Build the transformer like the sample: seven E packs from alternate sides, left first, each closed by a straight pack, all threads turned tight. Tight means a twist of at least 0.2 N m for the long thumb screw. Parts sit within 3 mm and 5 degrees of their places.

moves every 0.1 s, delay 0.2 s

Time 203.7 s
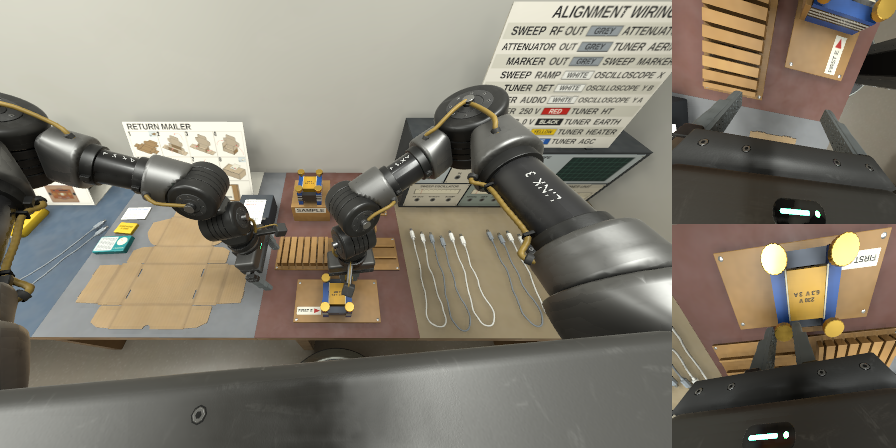C554 R512652314500600500401500511024e558553337 L459644319521598500499500400110e392544317 E496554

R500500499500561501500
R500500499500561501500
R500500499499560500500
R500500499499561501500e505506500
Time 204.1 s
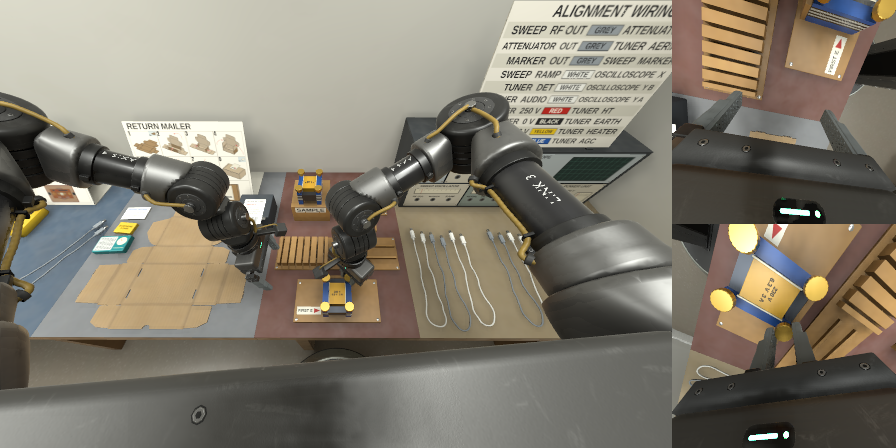C554 R512652314500600501447499585024e560556337 L459644319521598500499500400110e392543317 E496554

R500500499500561501500e499496500
R500500499500561500500e496494500
R500500499499561500500
R500500499499557500510e502504500
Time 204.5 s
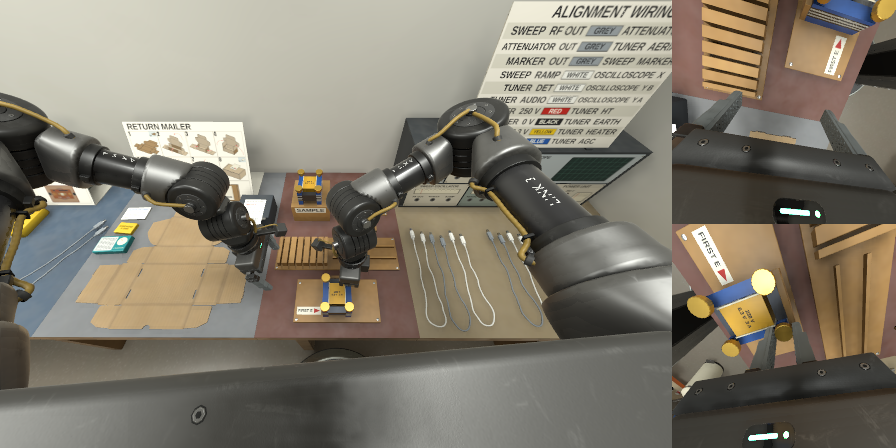C554 R512652314500600501533499595024e560556337 L459644319521598500499500400110e392543317 E496554

R500500500500537500500
R500500500500514500500
hold
hold
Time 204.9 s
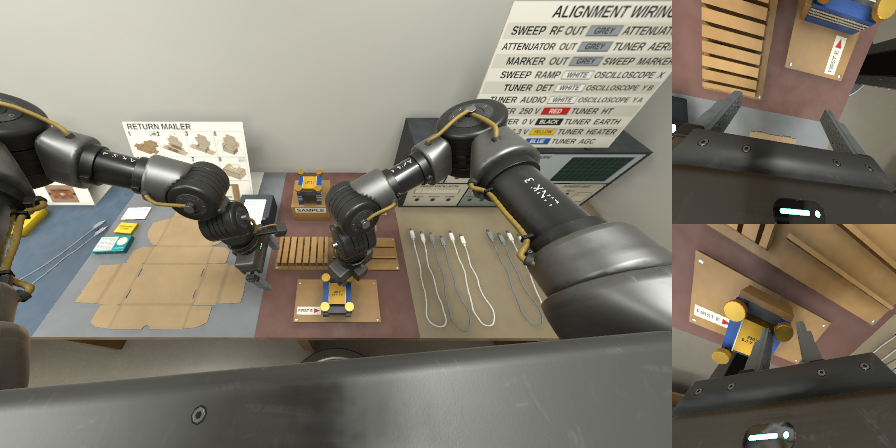C554 R512652314500600501577499563034e560557338 L459644319521598500499500400110e392543317 E496554

hold
hold
R500500500500476500500
R500500499500451500500
R500500500500440500500
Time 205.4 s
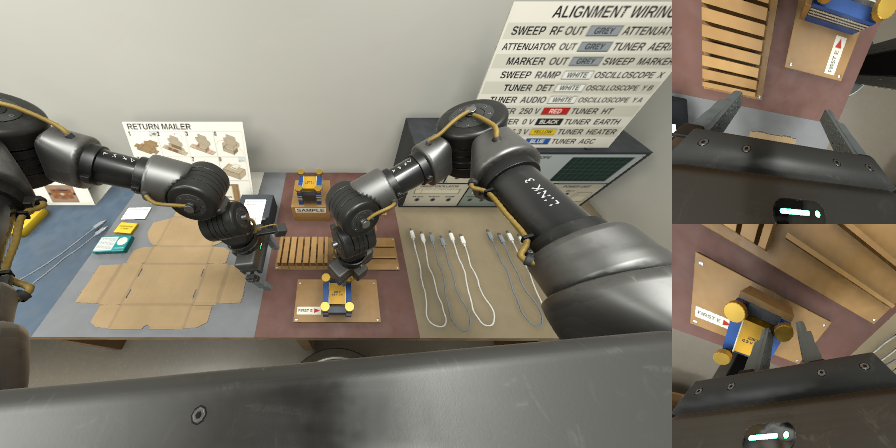C554 R512652314500600500568500573034e560557337 L459644319521598500499500400110e392543317 E496554

R501500500500439500500e497492500
R500500500500439500500
R500499500500438500500
R500499500500439500500e495491500 Le500501500
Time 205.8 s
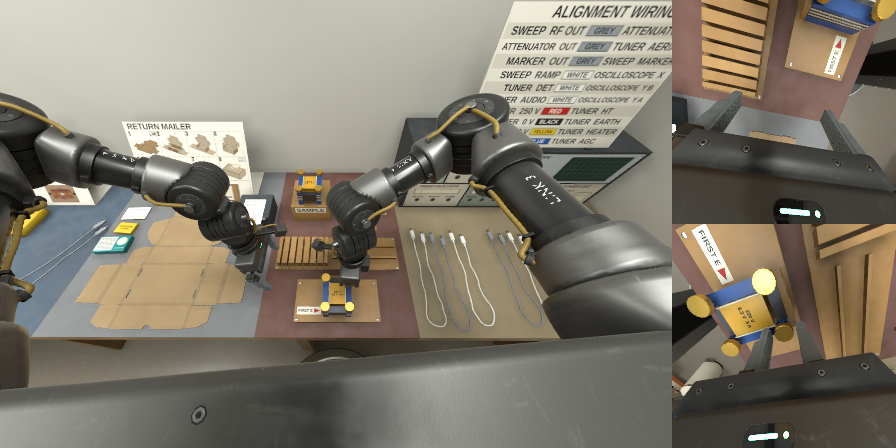C554 R512652314500600500487500599034e559554338 L459644319521598500499500400110e392543317 E496554

R500500500501439500500
R500500499501439500500
R500500500500440500500e494491500
R500500500500440500500
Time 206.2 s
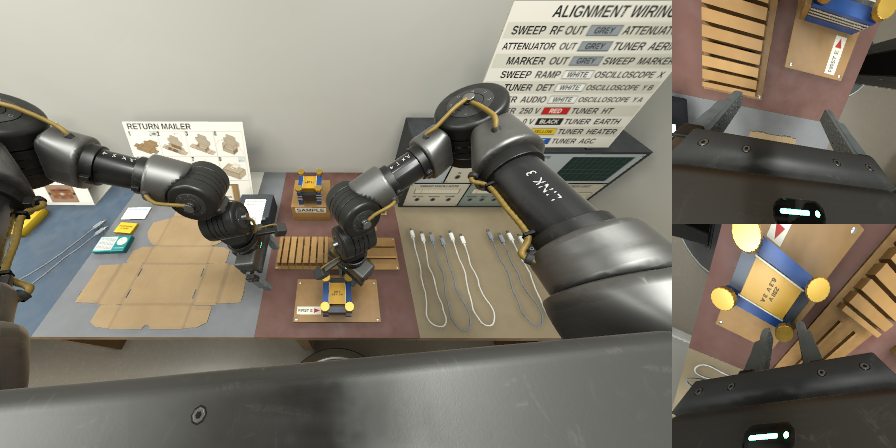C554 R512652314500600501414500551034e558551338 L459644319521598500499500400110e392543317 E496554

R500500500500439500500
R500500500500439500500
R500499500500439500500e495491499
R500500500500440500500
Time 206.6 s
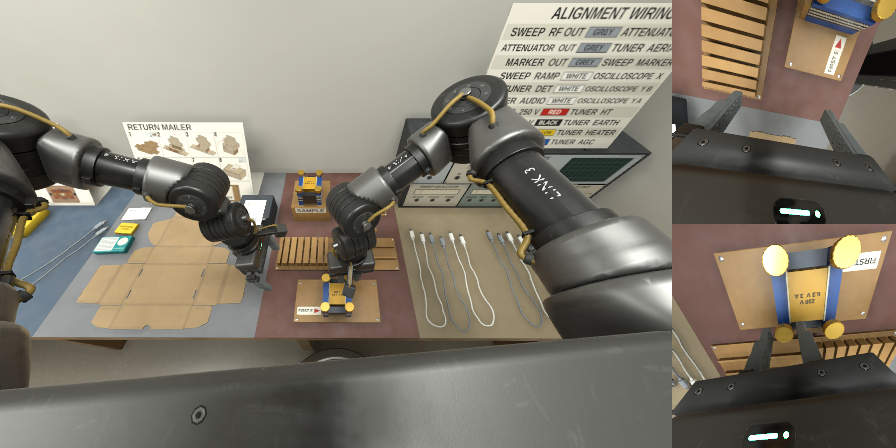C554 R512653314500600500406500466034e556548337 L459644319521598500499500400110e392544317 E496554

R501500500500440500500
R500499500500439500500e495491499
R500500500501440500500
R500500500500439500500e492491498
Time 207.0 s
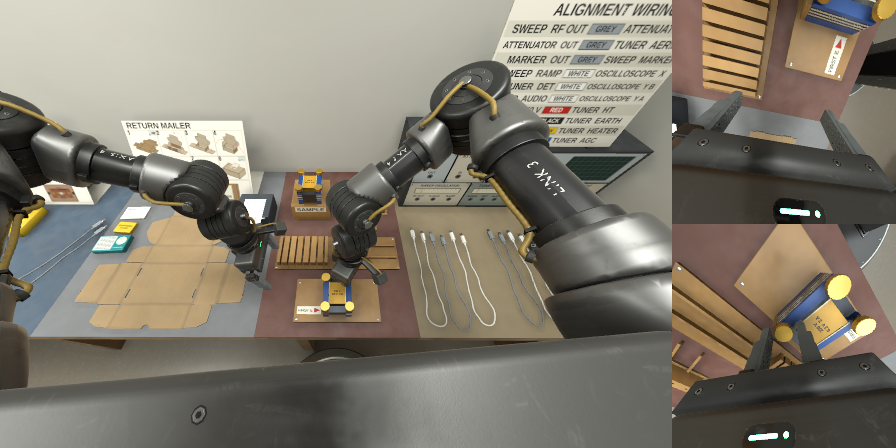C554 R512651314500600500467500406034e554544337 L459643319521598500499500400110e392543317 E496554

R500500499500439500500
R500500500500439500500e503501501
R500500500500439500500
R501500500500440500500
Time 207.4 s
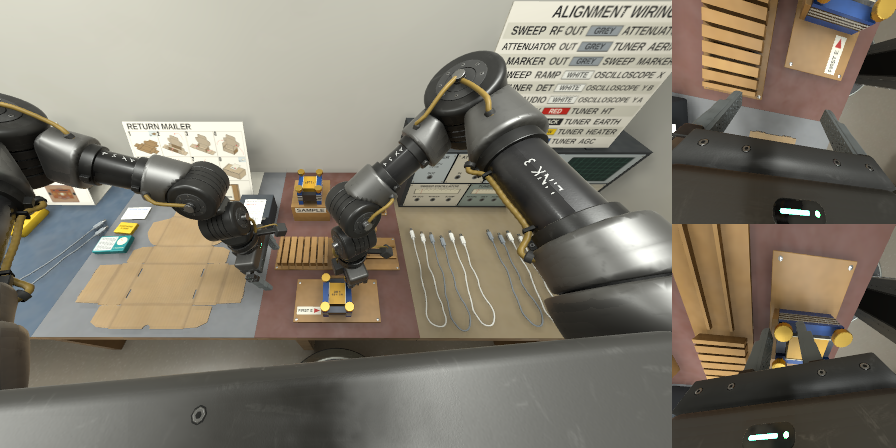C554 R512652314500600500553500415034e552542337 L459644319521598500499500400110e392544317 E496554

R500500500500439500500
R500500500500439500500
R500499500500444500479
R500499500500464500500
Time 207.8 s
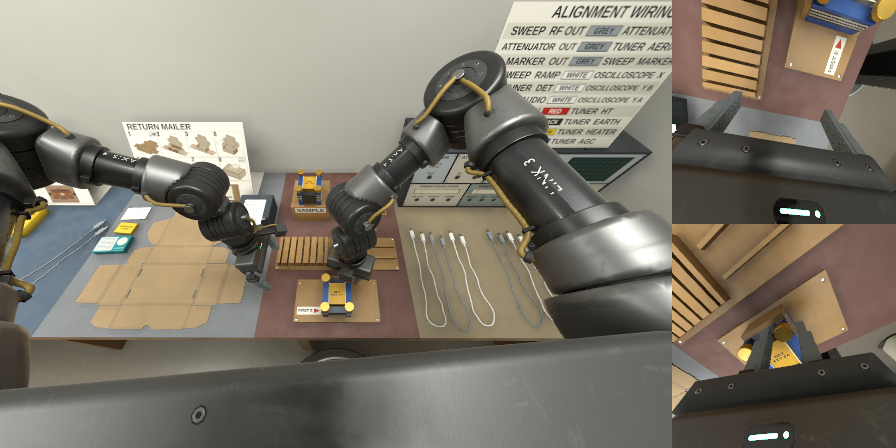C554 R512652314500600500599500488034e551541336 L459644319521598500499500400110e392544317 E496554

R500500500500491500500
R500500500500523500500e500501500
R500501500500547500500
R500501500500558500500
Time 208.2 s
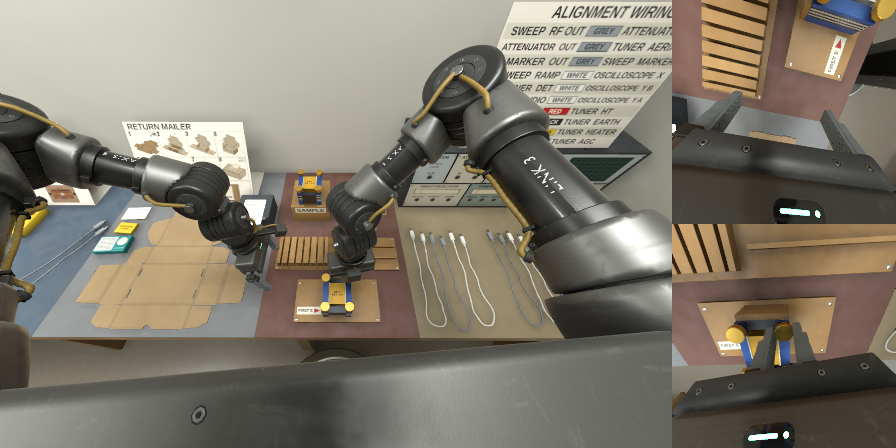C554 R512652314500600500600500505024e550540336 L459644319521598500499500400110e392544317 E496554

R500501500500561500500
R500501500500562500500e506507502
R500501500500562500500
R500501500500561500500
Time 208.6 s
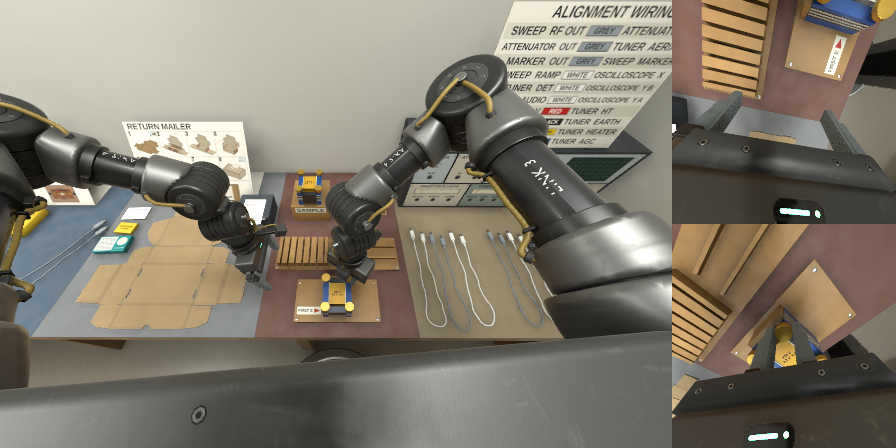C554 R511652314500600500568500427024e552543337 L459644319521598500499500400110e392544317 E496554

R500501500500560501500e505507501
R500501499500561501500
R500501499500561500500
R500501499500561500500
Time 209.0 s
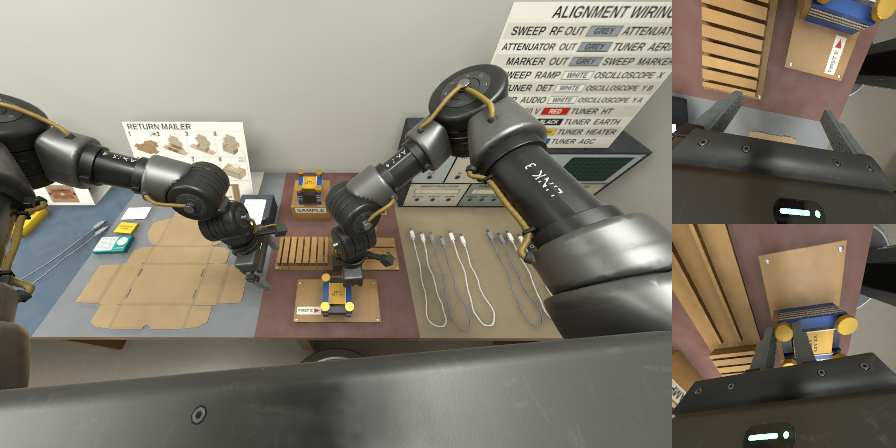C554 R512652314500600500486500401024e555546337 L459644319521598500499500400110e392544317 E496554

R500501499500560500500
R500501499500560500500e505507501 Le501500500
R500501499500561501500
R500501499500561501500
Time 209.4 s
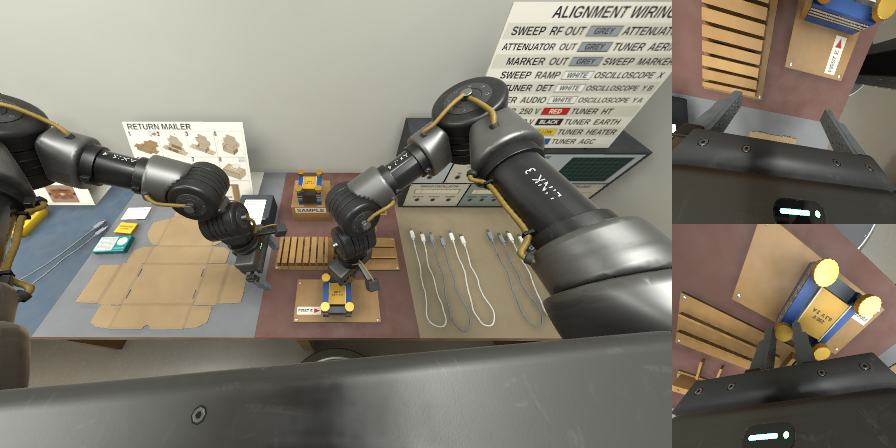C554 R512652314500600501414500449024e557549337 L459644319521598500499500400110e392543317 E496554

R500501499499561501500
R500500499499560501500e505508500
R500500499499561500500
R500500499500560500500
